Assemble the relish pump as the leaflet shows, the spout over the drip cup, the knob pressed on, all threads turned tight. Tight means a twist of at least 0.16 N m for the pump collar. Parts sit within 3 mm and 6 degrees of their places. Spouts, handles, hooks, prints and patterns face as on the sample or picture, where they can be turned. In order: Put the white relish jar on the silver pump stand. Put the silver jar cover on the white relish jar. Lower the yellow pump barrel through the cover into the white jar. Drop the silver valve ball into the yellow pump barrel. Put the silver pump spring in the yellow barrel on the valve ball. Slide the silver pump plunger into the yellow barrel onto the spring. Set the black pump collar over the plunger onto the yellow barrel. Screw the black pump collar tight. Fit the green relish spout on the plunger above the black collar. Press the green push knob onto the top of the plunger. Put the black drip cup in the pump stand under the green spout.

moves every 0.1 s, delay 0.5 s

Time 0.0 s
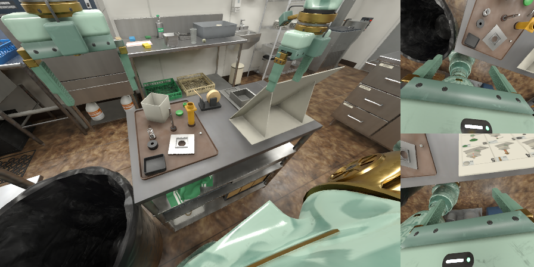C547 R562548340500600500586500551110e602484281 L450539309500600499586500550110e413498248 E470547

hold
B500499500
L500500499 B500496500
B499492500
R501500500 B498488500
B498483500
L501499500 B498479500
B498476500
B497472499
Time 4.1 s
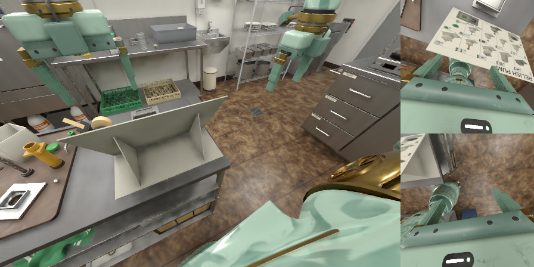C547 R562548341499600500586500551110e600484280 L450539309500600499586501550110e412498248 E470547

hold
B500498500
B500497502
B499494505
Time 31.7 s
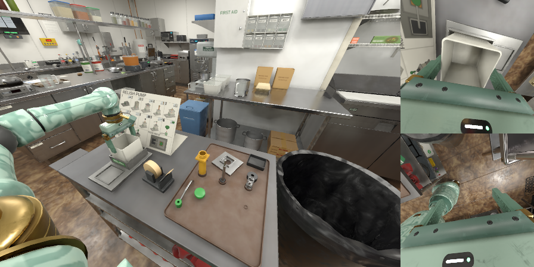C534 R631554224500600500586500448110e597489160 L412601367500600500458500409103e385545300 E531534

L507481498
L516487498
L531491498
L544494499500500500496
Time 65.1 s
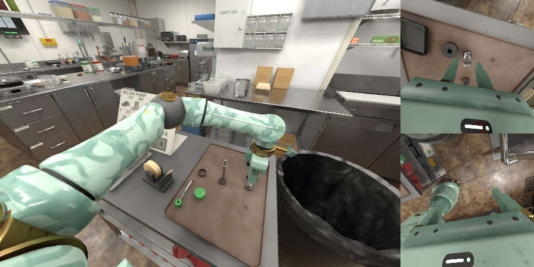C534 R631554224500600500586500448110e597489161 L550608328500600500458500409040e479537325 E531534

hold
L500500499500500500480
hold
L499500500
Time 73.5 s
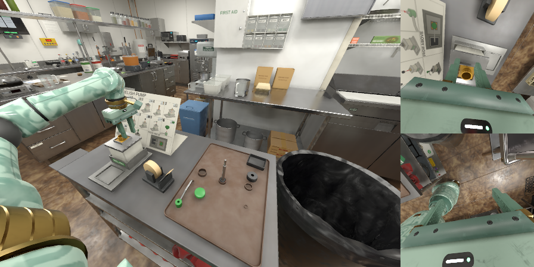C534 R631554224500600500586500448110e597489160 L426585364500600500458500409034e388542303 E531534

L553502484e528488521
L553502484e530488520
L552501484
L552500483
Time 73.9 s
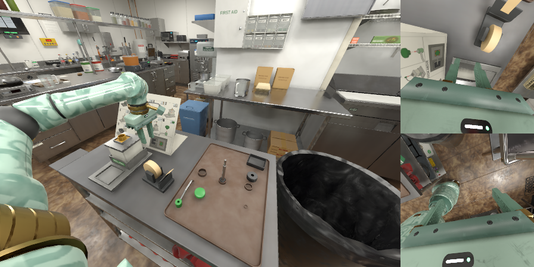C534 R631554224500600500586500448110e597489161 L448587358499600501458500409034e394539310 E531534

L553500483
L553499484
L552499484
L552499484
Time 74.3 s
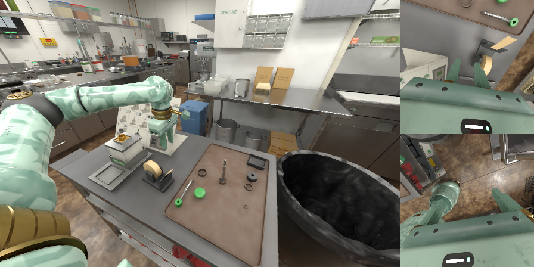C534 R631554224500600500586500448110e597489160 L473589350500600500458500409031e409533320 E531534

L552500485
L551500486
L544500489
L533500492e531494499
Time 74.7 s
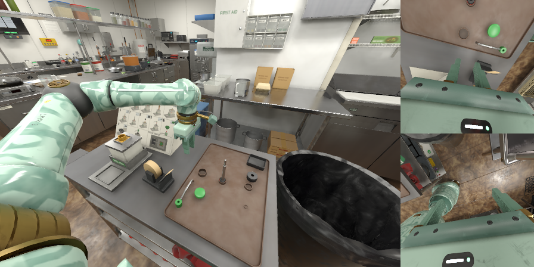C534 R631554224500600500586500448110e597489160 L495589343499600500458500409031e427529327 E531534

L521500495e521497499
Le509500500
hold
hold
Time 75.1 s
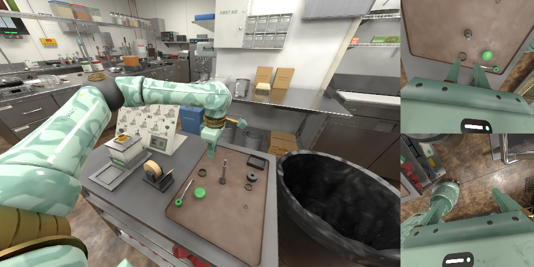C534 R631554224500600500586500448110e597489161 L516589337499600500458499409031e447527330 E531534

hold
hold
L500500500
hold
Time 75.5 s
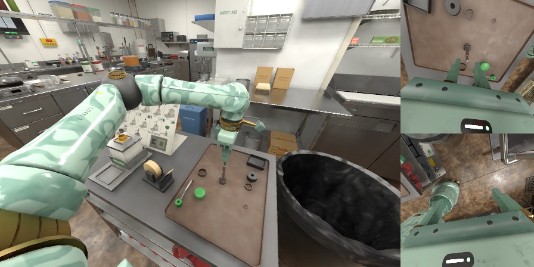C534 R631553224500600500586500448110e596489160 L524588335500600500458500409031e452526329 E531534

hold
L500511499
L500524499
L500531500
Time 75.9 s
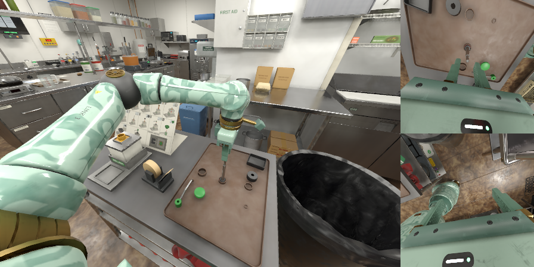C534 R631553224500600500586500448110e596489160 L524588335500600500458500409031e452526329 E531534

L500530500
L499527499
L499522499
L500513500
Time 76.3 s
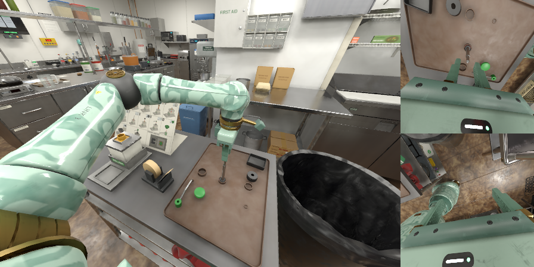C534 R631553224500600500586500448110e596489160 L524590335500600500458500409031e452527329 E531534

hold
hold
L499499500500501500477
hold
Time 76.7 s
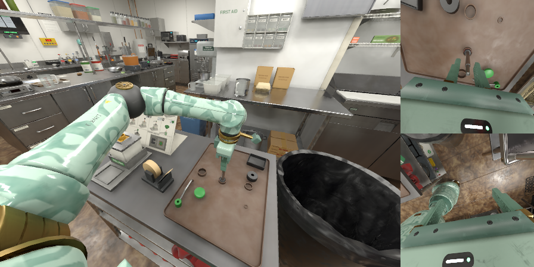C534 R631553224500600500586500448110e596489160 L524602335500600500458500409031e453534331 E531534

L499500500500500500500
hold
hold
L500500500500500500497
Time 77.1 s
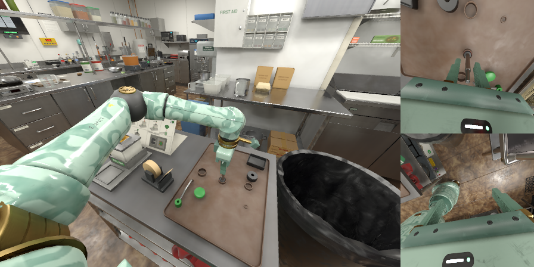C534 R631553224500600500586500448110e596489160 L524606335500600500458500409031e453536331 E531534

L500500500500500500497
L500500500500500500497
L500500499500500500497
L500500499500500500497
L500500500500500500497
L500495500500500500497
L499487500500500500497
L495483501501500499497
L486486504501500499504
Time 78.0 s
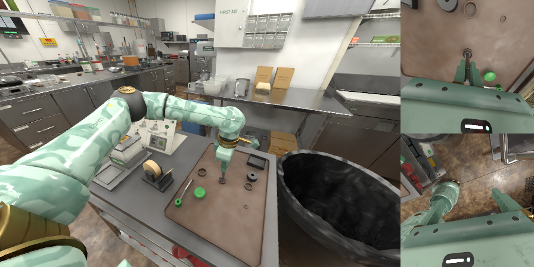C534 R631553224500600500586500448110e596489160 L524606335500600500457500410011e453536331 E531534

L474488508500500500500
L463486511
L455483514
L451482515e456493492
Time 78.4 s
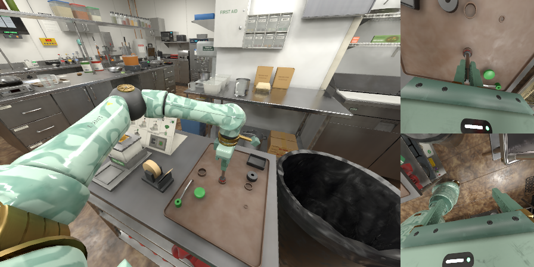C534 R631553224500600500586500448110e596489160 L523602336500600500457500410011e452534331 E531534

L451482515e455493489
L451481515
L451481515
L451479516
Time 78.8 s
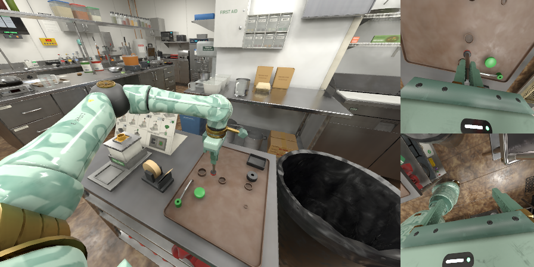C534 R631553223500600500586500448110e596489160 L509596340501600500457500410011e437532330 E531534

L451478516
L451477516
L452477516
L453476516
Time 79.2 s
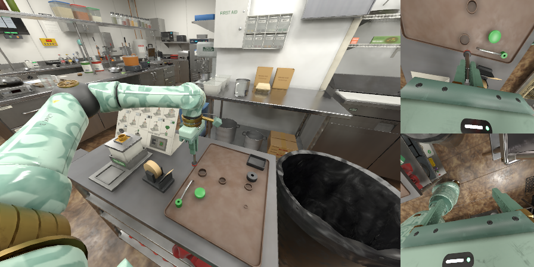C534 R631554224500600500586500448110e597489161 L491590346501600500457500410011e424531326 E531534

L453475515
L453475514
L452476514
L450479514
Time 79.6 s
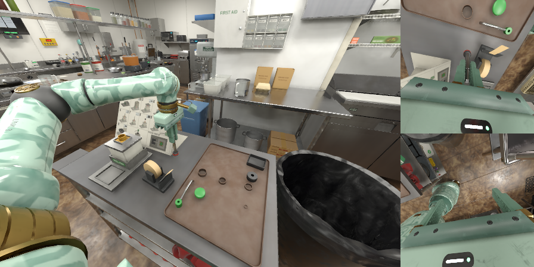C534 R631554224500600500586500448110e597489161 L469580353501600500457500410011e406532318 E531534

L449485513
L447490512
L447495510
L448499510
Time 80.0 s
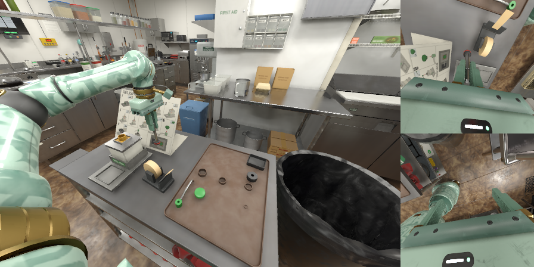C534 R631554224500600500586500448110e597489161 L449570359501600500457500410011e397533312 E531534

L456502508
L466504506
L478503504
hold
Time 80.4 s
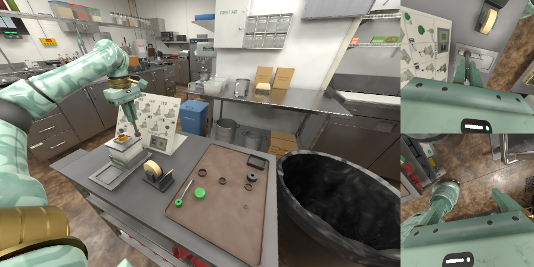C534 R631554224500600500586500448110e597489160 L431566364501600500457500410011e393535308 E531534

hold
L500499500
hold
hold
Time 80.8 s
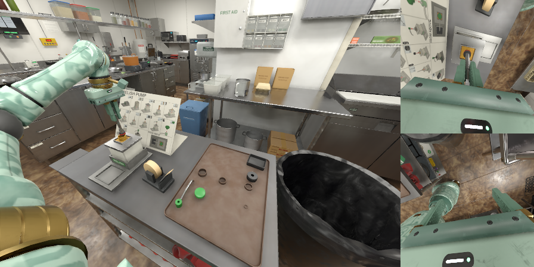C534 R631554224500600500586500448110e597489160 L414567367501600499457500410011e389538304 E531534

hold
L500500499
L500502499
L500504500
L500505500
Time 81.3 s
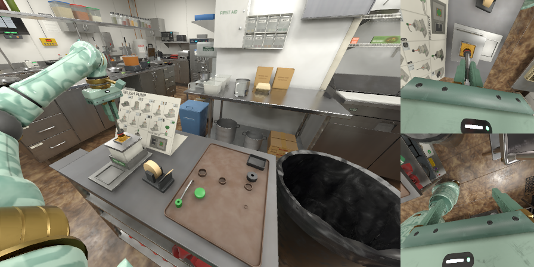C534 R631554224500600500586500448110e597489160 L413567367500600500457500410011e389539304 E531534

L500505500
L500505500
L500504499
L500504499
L500505500
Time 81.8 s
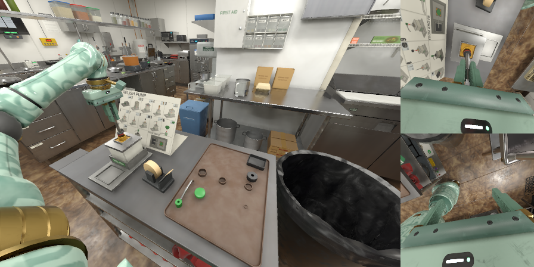C534 R631554224500600500586500448110e597489161 L413568367500600500457500410011e389539304 E531534

L500506500
L500506500
hold
hold
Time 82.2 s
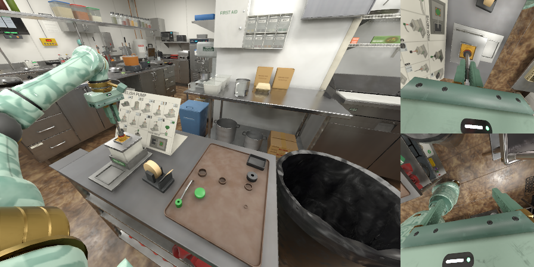C534 R631554224500600500586500448110e597489161 L413570367500600500457500410011e388540303 E531534

hold
L499510500501500500500
L499520500
L499526500
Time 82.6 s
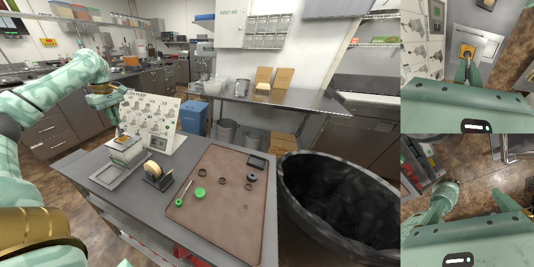C534 R631554224500600500586500448110e597489161 L413572367500600500457500410011e388540303 E531534

L499526500
L500524500
L500520500
L500513500
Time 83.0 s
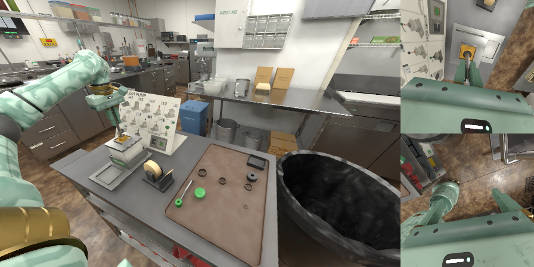C534 R631554224500600500586500448110e597489161 L413573367500600500457500410011e388541303 E531534

hold
hold
hold
L500500500
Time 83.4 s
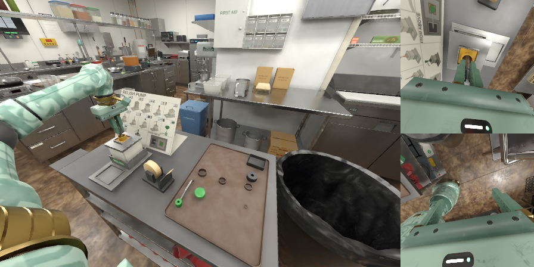C534 R631554224500600500586500448110e597489161 L413584367500600500457500410011e386543301 E531534

hold
hold
hold
L499500500500500500519
hold
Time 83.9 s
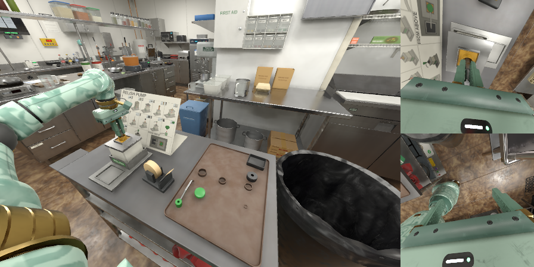C534 R631554224500600500586500448110e597489161 L413585367500600501457500410011e386543301 E531534

L500500500
hold
hold
L500491500
L499479499
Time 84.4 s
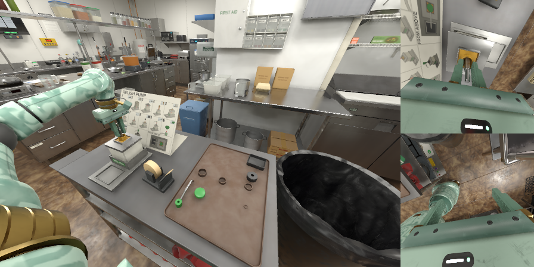C534 R631554224500600500586500448110e597489161 L413585367500600500457500410030e386543301 E531534

L500472499
L501472499
L508482496500499500500
L517495492500498500503
L530505486500496500500
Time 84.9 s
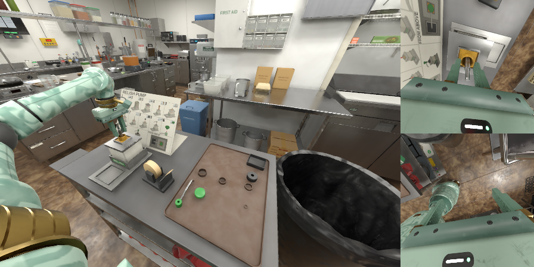C534 R631554224500600500586500448110e597489160 L413583367500600500457500410030e386543301 E531534

L541510482499495500500
L548512480499493500500
L551513479500492500504
L553514479500492499500
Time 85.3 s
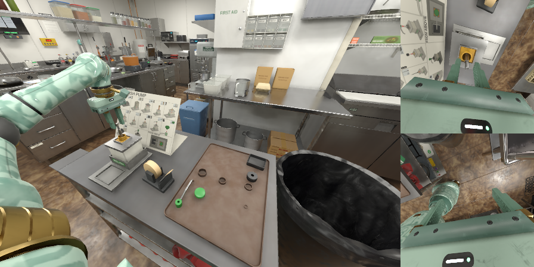C534 R631554224500600500586500448110e597489160 L416574365500600501459501409033e387541302 E531534

L553515481499491499500
L553516482499491499500e518492519
L553516483500491499505e522490520
L554516484500490499500e525489522
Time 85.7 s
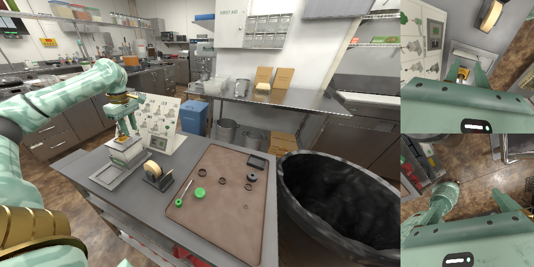C534 R631554224500600500586500448110e597489161 L435579358499600501467500405037e389541304 E531534

L554517485500489499500
L554517487500490499500
L554518488500490499505
L554518489500490499500
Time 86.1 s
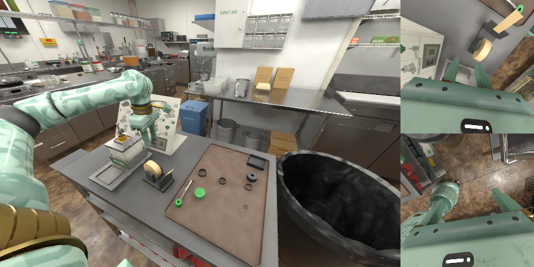C534 R631554224500600500586500448110e597489161 L457586350499600500480500402042e396539311 E531534

L555518491500489499503
L555518493500489499500
L555518495500490499500
L555518497500490499500
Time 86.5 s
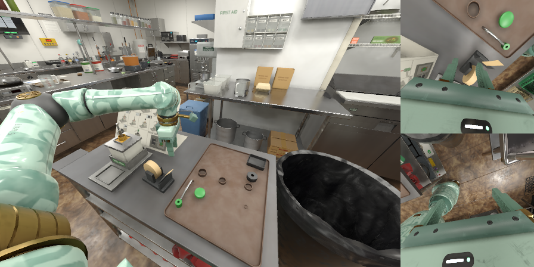C534 R631554224500600500586500448110e597489161 L479593345499600500495500400047e411535321 E531534

L555518498500490499504e554502507
L556519499500490499500
L555518500501491499500
L556518501501491499500
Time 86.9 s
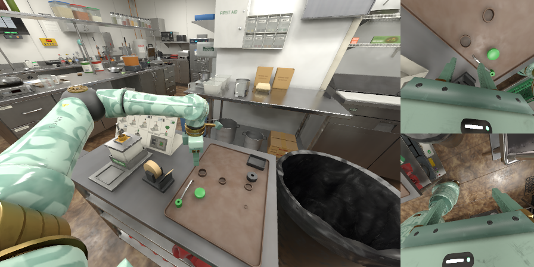C534 R631554224500600500586500448110e597489161 L499600342499600500508500400050e426535328 E531534

L556516501501491499504
L556515499500492499500
L554513497500493499500
L545511495501494499500
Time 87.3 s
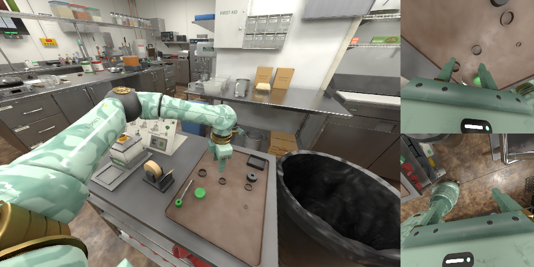C534 R631554224500600500586500448110e597489161 L521608341499600500522500403054e449536331 E531534

L534508494501496499500
L520504496501498499500
hold
hold
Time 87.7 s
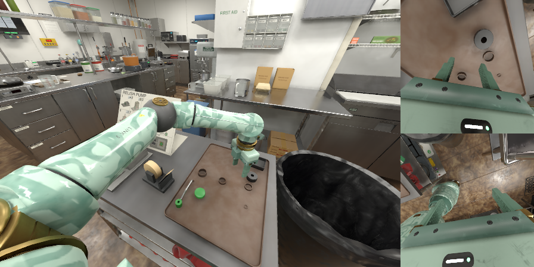C534 R631554224500600500586500448110e597489161 L544614341499600499534500406058e473542328 E531534

hold
hold
L501507501
L501515503
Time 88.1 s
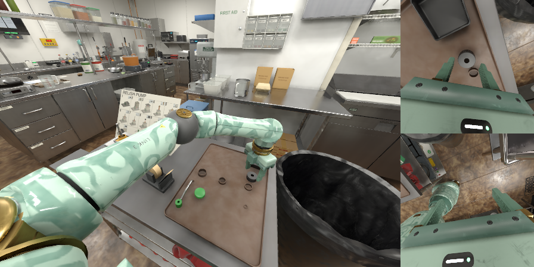C534 R631554224500600500586500448110e597489161 L556617339499600500539500408058e488547321 E531534

L500517502
L500513501
L500507500
hold
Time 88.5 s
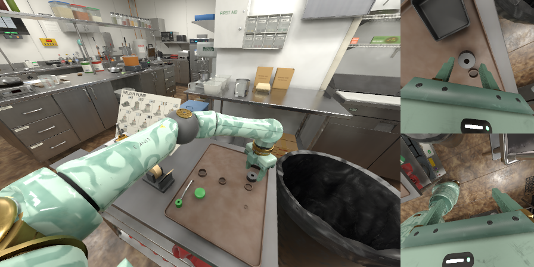C534 R631554224500600500586500448110e597489161 L557617340500600500539500408058e488547321 E531534

hold
L499500500500500500480
hold
hold
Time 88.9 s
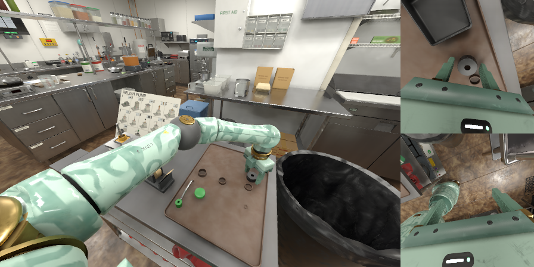C534 R631554224500600500586500448110e597489161 L557624340500600500539500408058e489551320 E531534

hold
hold
L500500500500500500496
hold
hold
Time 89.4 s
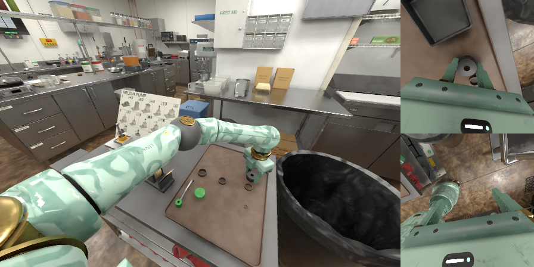C534 R631554224500600500586500448110e597489161 L557624340500600500539500408041e489551320 E531534

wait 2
L497488499500498500500
L492475499500495500500
L481465499500490500500e476470514
L470463498500486500500e467467517
L464463499499483500500e461467515
L461465499499482500500e460467511
L461469498499482501500
